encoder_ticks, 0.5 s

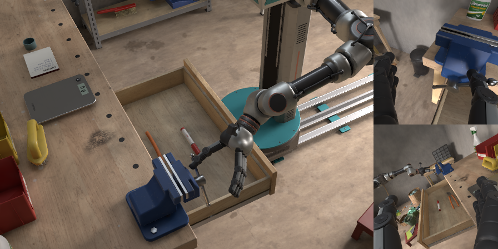R joints 51 29 -20 95 112 -69 73, 656 -112 418, 10 99 -7, 91 -12 -40, 126, tips 0 -75 145, 23 74 147, 0 74 147, -23 74 147. L joints 2 90 -9 89 -134 27 -41, 618 701 260, 84 33 -44, 36 -93 -1, 120, tips 0 64 149, 23 -74 147, 0 -74 147, -23 -74 147. Torso joints 655. Base. Camera 956 1357 1255, -26 -63 -73, -89 45 -6
2633,2381,1820,3129,3323,1261,2873,126,0,-75,145,23,74,147,0,74,147,-23,74,147,2074,3072,1941,3061,527,2356,1584,120,0,64,149,23,-74,147,0,-74,147,-23,-74,147,655,0,0,2048

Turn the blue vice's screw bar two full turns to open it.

2634,2381,1819,3129,3323,1261,2874,126,0,-75,145,23,74,147,0,74,147,-23,74,147,2076,2946,1919,3053,360,2354,1638,126,0,83,142,23,-74,147,0,-74,147,-23,-74,148,654,0,0,2048
